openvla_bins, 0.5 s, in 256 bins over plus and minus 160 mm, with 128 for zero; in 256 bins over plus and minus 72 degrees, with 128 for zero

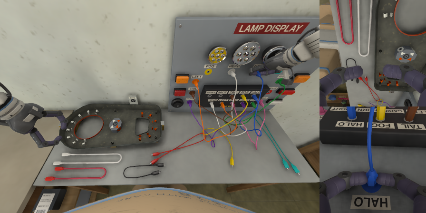R 432 -144 544, 0 11 99, -100 0 0, 9, tips 0 -14 129, 0 12 129. L -349 98 439, 29 58 76, -13 -77 63, 26, tips 0 22 130, 0 -21 131. Base. Head 0 50. Camera 1472, 0 -63 -77

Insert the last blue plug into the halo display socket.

128 127 128 128 128 128 38 128 118 131 128 141 134 128 128 128 128 128 128 53 128 128 128 128 128 128 128 128 128 128 128
